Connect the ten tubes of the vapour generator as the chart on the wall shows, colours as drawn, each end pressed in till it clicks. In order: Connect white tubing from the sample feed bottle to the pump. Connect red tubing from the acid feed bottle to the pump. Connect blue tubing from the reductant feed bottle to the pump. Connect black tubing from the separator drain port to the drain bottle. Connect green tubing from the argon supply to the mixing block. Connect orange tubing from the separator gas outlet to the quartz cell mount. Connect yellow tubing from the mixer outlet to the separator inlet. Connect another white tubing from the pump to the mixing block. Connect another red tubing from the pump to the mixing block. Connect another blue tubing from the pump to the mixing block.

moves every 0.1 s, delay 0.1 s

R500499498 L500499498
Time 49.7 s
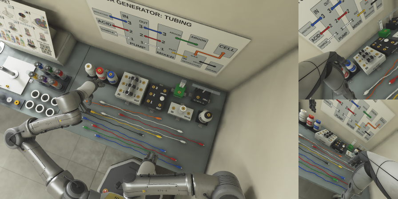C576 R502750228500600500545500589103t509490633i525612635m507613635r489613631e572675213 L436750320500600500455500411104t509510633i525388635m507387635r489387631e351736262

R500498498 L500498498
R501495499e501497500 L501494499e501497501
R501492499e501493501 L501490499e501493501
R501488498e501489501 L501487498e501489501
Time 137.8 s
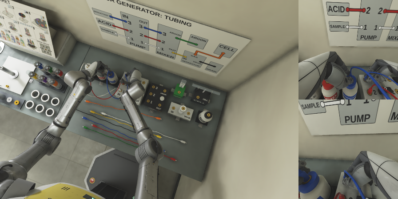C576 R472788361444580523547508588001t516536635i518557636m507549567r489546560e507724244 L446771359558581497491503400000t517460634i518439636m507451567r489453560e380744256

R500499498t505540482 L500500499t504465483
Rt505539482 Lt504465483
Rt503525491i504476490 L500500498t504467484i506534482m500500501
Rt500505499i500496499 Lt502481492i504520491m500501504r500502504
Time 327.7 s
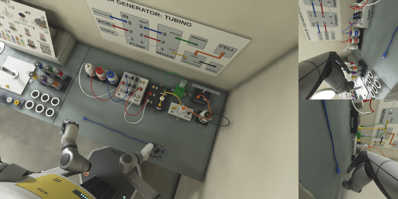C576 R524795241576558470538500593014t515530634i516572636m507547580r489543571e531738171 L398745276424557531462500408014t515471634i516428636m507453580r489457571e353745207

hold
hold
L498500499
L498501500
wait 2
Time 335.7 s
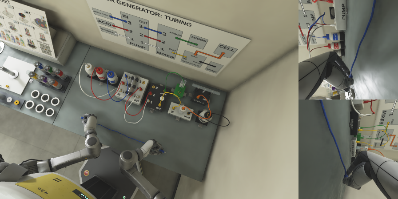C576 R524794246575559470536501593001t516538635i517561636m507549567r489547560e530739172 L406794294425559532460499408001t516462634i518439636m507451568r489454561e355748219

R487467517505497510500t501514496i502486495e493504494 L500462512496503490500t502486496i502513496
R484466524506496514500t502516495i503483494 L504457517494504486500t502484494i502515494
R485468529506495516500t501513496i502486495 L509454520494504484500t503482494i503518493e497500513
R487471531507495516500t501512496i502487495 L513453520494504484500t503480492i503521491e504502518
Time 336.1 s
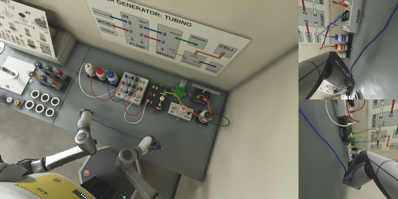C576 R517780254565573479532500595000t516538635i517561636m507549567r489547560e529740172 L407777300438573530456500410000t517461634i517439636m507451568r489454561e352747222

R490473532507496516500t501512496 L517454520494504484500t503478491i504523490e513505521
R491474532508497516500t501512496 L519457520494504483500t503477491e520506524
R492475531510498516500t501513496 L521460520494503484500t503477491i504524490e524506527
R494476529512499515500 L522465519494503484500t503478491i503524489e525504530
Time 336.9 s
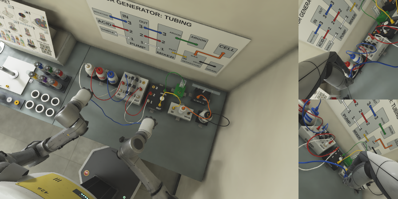C576 R510761282527596507532484593001t516538635i517561636m507549567r489547560e529739181 L427749317481596519450507414000t517461634i517439636m507451568r489454560e366750245

R500492525513507511500t502516495i503484494 L525495515495500486500t503487496i502513495e508497521
R501495525513508511500t502519494i503481493 L526496516495500486500t503485495i503516494e505496522
R501496525512508512500t503521492i504479491 L526497517495500486500t503482494i503518493e512498517
R502497525512508513500t503523491i505477490 L527497516495499486500t504480493i504520492e510497518
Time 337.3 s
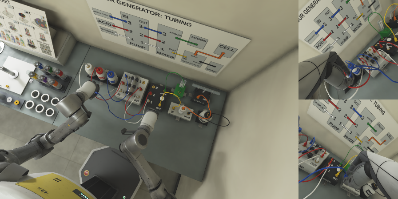C576 R510758294512597523546474585000t517538634i517561636m507549567r489547560e524742184 L439747324501599511452510413000t517462634i517439636m507451567r488454560e370749253

R502497526511509513500t503525490i505474488 L529498516495499486500t504478491i504522490e506495520
R503497526510510513500t503525490 L529501516494499486500t504477491i504524490e510496515
R503497526509510513500t503525490i505475489 L529508516494499487500i502524489e512498510
R503497526508510513500t503525490 L531514516494499487500i504523490e506497512
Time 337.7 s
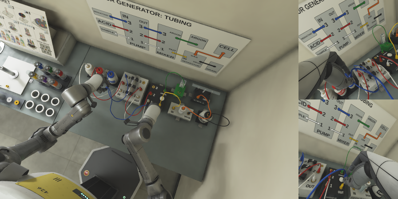C576 R510757307496593537562473573000t517539634i517560636m507549567r489547560e517744189 L453747331521598502455511411000t517461634i517439636m507451567r488454560e374748260

R503496526507511514500t503525490e487501520 L532519516493498487500e507497510
R504496527507511514500t503525490e492498522 L531521516493498486500e506497511
R504497527506511514500t503525490e501494523 L532522516493498487500i500524489e506496513
R504497527505511514500t502522491i504477490e502492526 L533523517493498487500e512496513
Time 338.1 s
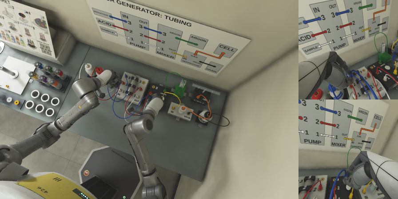C576 R511756320484587547578482560000t517539634i517561636m507549567r489547560e514743198 L467756338539592492459510409000t517460634i522439636m507451567r488454560e377746266

R505498529504512513500t503525490i505475489e503489529 L536524517492498488500e514493517
R505502530502513511500t503525490e507486532 L537524517493498491500e518492519
R503517528500512507500t503524490e511483531 L535522516495497495500e520490522
R503533525498510504500t503524490e510483528 L531520514497497498500t506477491e521490520
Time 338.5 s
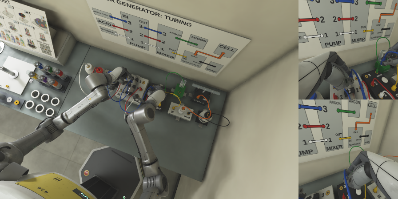C576 R513756333478581555590495544000t517539634i517561636m507549567r489547560e516737211 L484765346553583483462505407000t517461634i520439636m507451567r488454560e384742274

R503543518498508502500t503524490e500490522 L523518510498498500500t506477491e520492513
R502545511499506500500t503524491e488497516 L517519506t506477491e515493511
R501541507499504500500t503524490i505474488e484500513 L512520504500499500500t506477491e509493511
R500535506499503500500t503525490e485499512 L508522503500499500500t507477491e509494508
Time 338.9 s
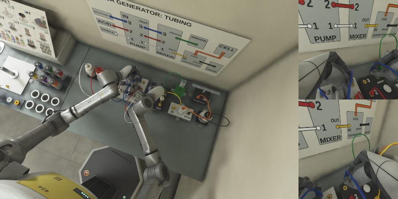C576 R514775341482582555594498534000t517539634i517561636m507549567r489547560e513735218 L494774350554582481464501407000t517461634i520439636m507451567r488454560e390739279

R499528504t503525490e488498511 L506523502500499501500t507477491e508495507
R500521502500502500500t503525490e491498509 L504521501t507477491e505495509
R500511500t503525490 L502512500t507477491e502496507
R500503499t502518494i504480492 Lt507481493i501521491
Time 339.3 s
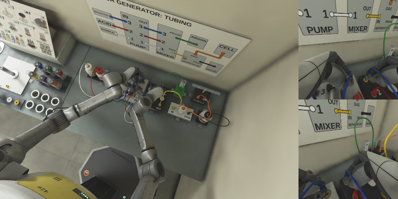C576 R514787344483582555595499530000t517539634i517561636m507549567r489547560e509735221 L496783352553583481465501406000t517461634i520439636m507451567r488454560e391738282

Rt501512497i502487496 Lt507488496i500514495
Rt501511497 Lt505490497i500511496
Rt501512496 Lt506490497
Rt502513496i501486495 Lt506490497
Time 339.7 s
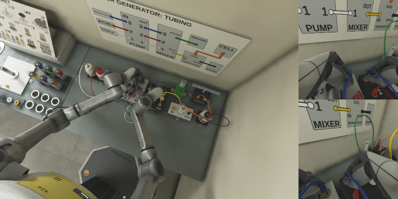C576 R514787343483582555595499530001t516538635i518561636m507549567r489547560e509735221 L496783352553583481465501406000t517461634i517438636m507451567r488454560e391738282

Lt506490497i502511496
R501498499 L501499499t506490497
Lt506490497
Lt506490497
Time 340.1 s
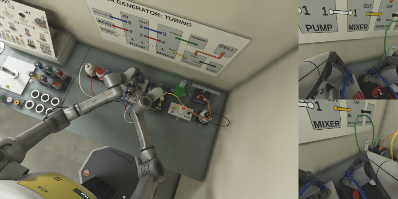C576 R515787344483582555595499530001t516538635i518561636m507549567r489547560e510735221 L497784352553583481465501406000t517461634i517438636m507451567r488454560e391738282

Lt506490497
Lt505490497
R500500498499500500500 L500500499500500499500t505490497
R501501498 L500501498t505490497
R501502499499500500500 L500502497501500499500t505490497
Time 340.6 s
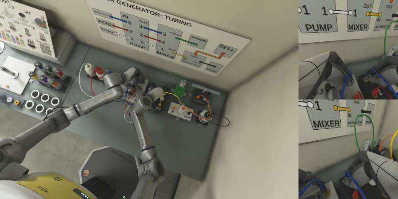C576 R515787343483583554595499530001t516538635i518561636m507549567r489547560e510735221 L497784352554582481465501406000t517461634i517438636m507451567r488454560e391738282

R501502499 L500502498t505490497
R500502499 L500502499t505490497
R500502499 L500502499t505490497
R500503499 L500503499t505490497
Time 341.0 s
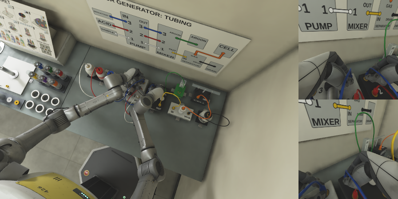C576 R515789343483583553595500531001t516538635i518561636m507549567r489547560e509734222 L497785351554582482465502406000t517461634i517438636m507451567r488454560e392738281

R500504498 L500504499t505490497
R500503498 L500503499t505490497
R500502499t502516495i502483494 Lt506488496i502514495
Rt502518494i502481492 Lt506485495i502516494
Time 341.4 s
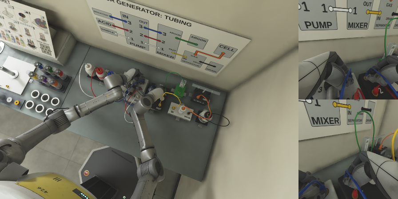C576 R515790343483583554595499531000t516538635i518561636m507549567r489547560e509734222 L497786351555582482465502406000t517461634i517438636m507451567r488454560e392738281

Rt502521493i503478491 Lt506483494i503518493
Rt502523492i504476490 Lt506481493i503520492
Rt503525491i505475489 L500501498t506479492i504523491
Rt504532486i506468484m500500501 Lt507472488i506529486m500500501r500500501
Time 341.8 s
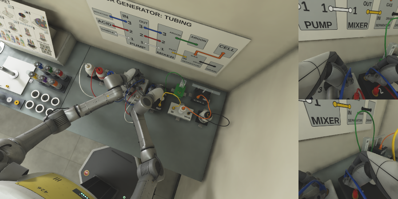C576 R515790343483583554595499531000t516538635i519560636m507549567r489547560e509734222 L497786351555582482465502406000t517461634i517438636m507451567r488454560e392738281

R500502499t504536483i506464480 L500503499t508468485i507533483
R500503499t504536483 L500504499t507468485i505533482
R500504499t504536483 L500505499t508468484
R500506499t504536483 L499507499t508468485
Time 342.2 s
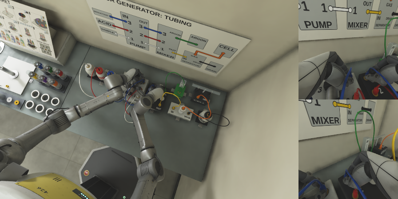C576 R515790343483583554595499531000t517539634i518560636m507549568r489547560e509734222 L497787351555582482465503406000t517460633i517439636m507451568r488454560e393738281

R500507500t504536483 L499508499
R500508500t504536483i507463480 L500508499
R500508499t504536483 L500509499
R500507499t504536483 L499510499
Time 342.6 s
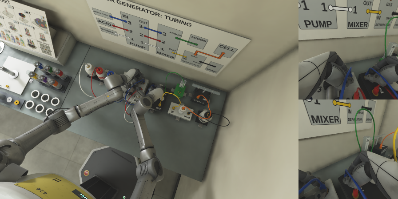C576 R515791343483583554595499531000t517539634i518560636m507549568r489547560e508734222 L497787351555582482465503406000t517460633i517439636m507451568r488454560e393738281

R500507499t504536483 L499510499
Rt504536483
Rt504536483 L500507499
Rt504536483
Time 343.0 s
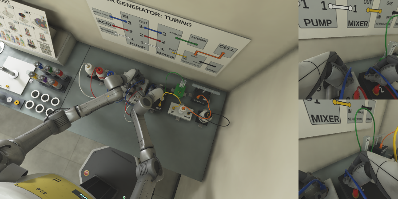C576 R515791343483582554595499531000t517539634i518560636m507549568r489547560e508734223 L497788351555582482465503406000t517460633i517439636m507451568r488454560e393738281

Rt504536483
Rt504536483
Rt504536483
Rt504536483
